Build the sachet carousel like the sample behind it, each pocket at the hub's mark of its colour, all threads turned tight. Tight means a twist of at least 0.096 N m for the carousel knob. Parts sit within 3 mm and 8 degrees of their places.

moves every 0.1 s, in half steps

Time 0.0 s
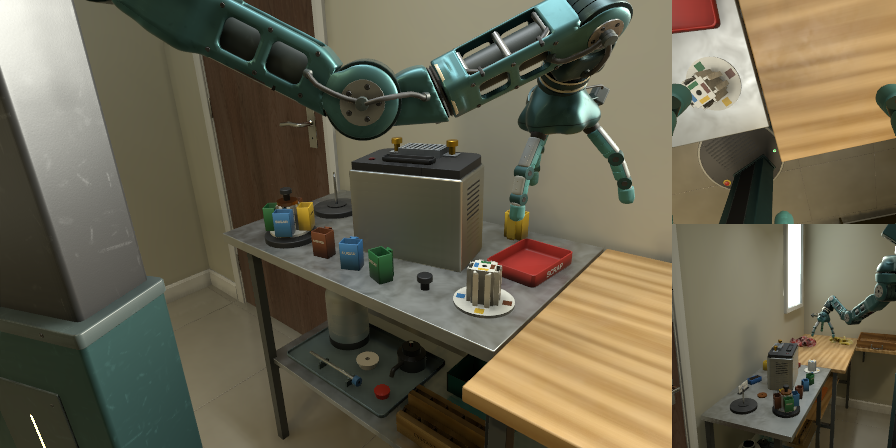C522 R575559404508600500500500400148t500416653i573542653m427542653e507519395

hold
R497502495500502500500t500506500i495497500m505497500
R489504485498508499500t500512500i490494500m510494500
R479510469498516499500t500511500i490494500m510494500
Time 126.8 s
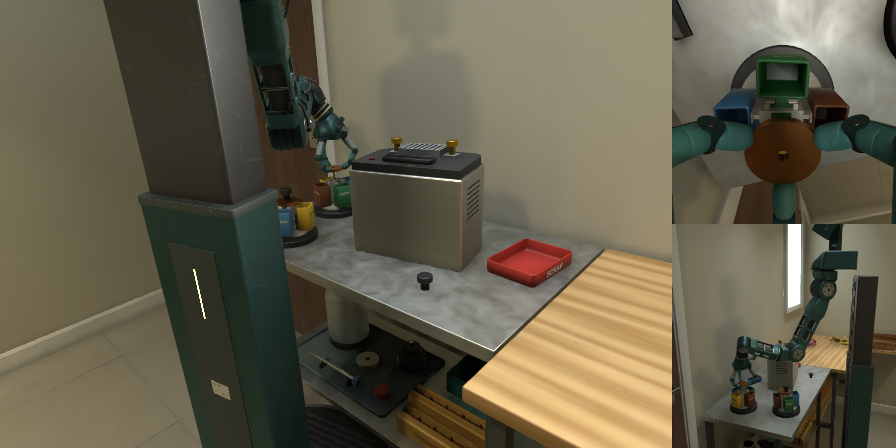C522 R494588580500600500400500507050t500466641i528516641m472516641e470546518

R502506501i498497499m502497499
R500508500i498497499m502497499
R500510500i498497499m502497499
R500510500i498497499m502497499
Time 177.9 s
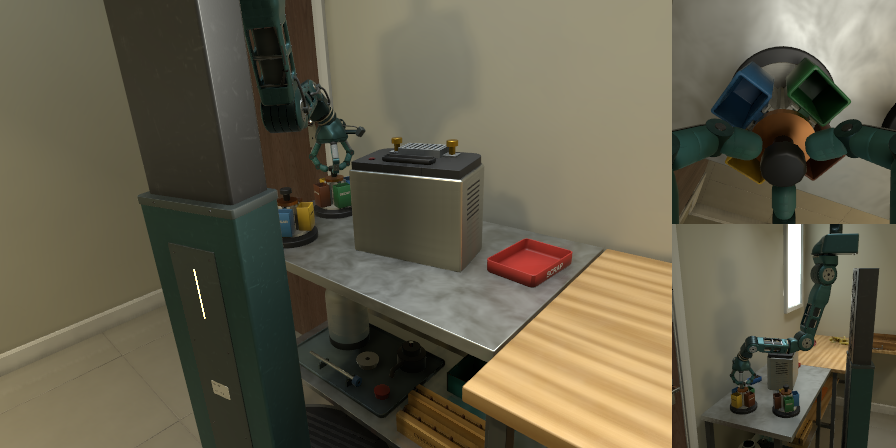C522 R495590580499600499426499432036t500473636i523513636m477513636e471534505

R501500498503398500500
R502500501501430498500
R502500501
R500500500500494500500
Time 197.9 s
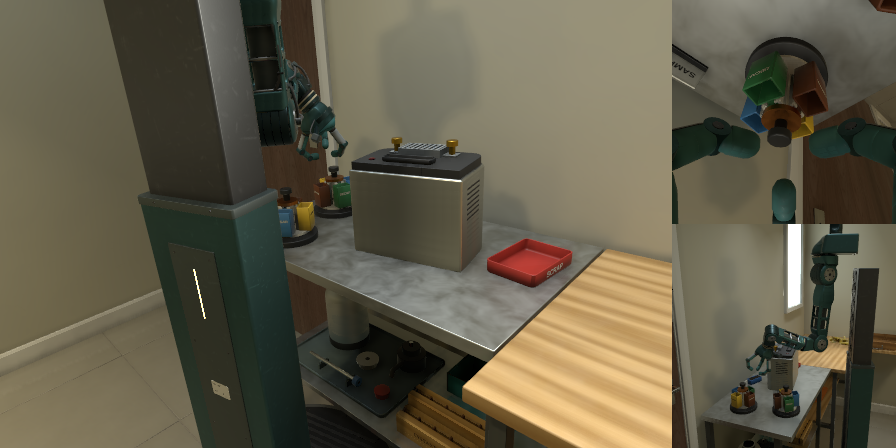C522 R490573564511591541417486554040t500472636i525514636m476514636e467537486

done
